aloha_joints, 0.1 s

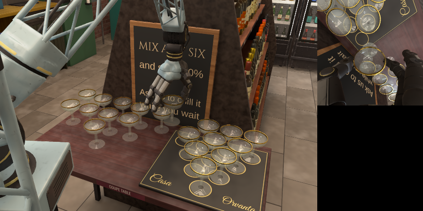R joints 50 44 27 97 -25 46 -132, 657 -366 201, 0 0 -100, -49 87 0, 79, tips 0 -54 176, 30 97 176, 0 48 178, -30 99 175. Torso joints 528. Base. Camera -348 -346 721, 88 3 -48, 4 -100 2
[0.881, 0.759, 0.467, 1.689, -0.445, 0.805, -2.299, 0.52, 0.000, -0.054, 0.176, 0.030, 0.097, 0.176, 0.000, 0.048, 0.178, -0.030, 0.099, 0.175, 0.528, 0.000, 0.000, 0.000]

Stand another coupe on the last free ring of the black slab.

[0.899, 0.832, 0.442, 1.633, -0.471, 0.781, -2.332, 0.42, 0.000, -0.044, 0.175, 0.030, 0.098, 0.175, 0.000, 0.031, 0.176, -0.030, 0.099, 0.175, 0.528, 0.000, 0.000, 0.000]
